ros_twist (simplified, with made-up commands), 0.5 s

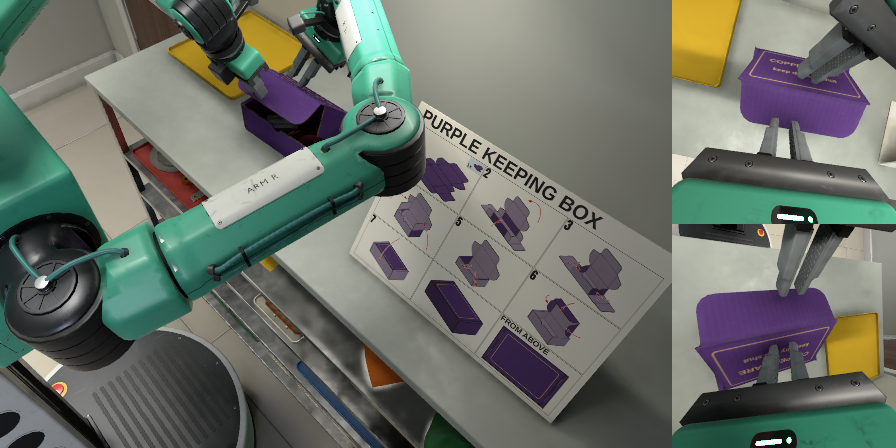R 625 40 159, -29 37 -88, -8 91 41, 16. L 534 59 166, 40 5 -92, 10 -100 -1, 16. Base. Camera 86 -659 802, 42 46 -78, 74 -67 0

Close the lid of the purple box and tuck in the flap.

right_twist: {linear: {x: -0.008, y: 0.000, z: -0.006}, angular: {x: 0.00, y: 0.00, z: 0.00}}
right_gripper: {position: 0.016}
left_twist: {linear: {x: 0.026, y: -0.030, z: -0.089}, angular: {x: 0.00, y: 0.00, z: 0.00}}
left_gripper: {position: 0.016}
cmd_vel: {linear: {x: 0.000, y: 0.000}, angular: {z: 0.000}}
